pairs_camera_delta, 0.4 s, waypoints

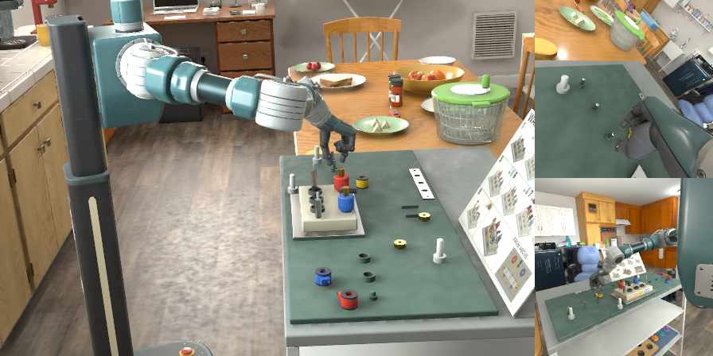R 181 -50 1945, 5 93 37, 87 -22 44, 12, tips 15 28 124, 15 65 125, 6 44 74, -10 40 66, -21 39 60. Base. Camera 1548, -5 -93 -36

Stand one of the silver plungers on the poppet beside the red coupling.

position x=+0 y=+11 z=+6 grip=-7 thumb thumb_x=+0 thumb_y=+4 thumb_z=+0 index index_x=+0 index_y=-4 index_z=+0 middle middle_x=+0 middle_y=+0 middle_z=+0 little little_x=+0 little_y=+0 little_z=+0 | base forward=+0 left=+0 turn_left=+0.0
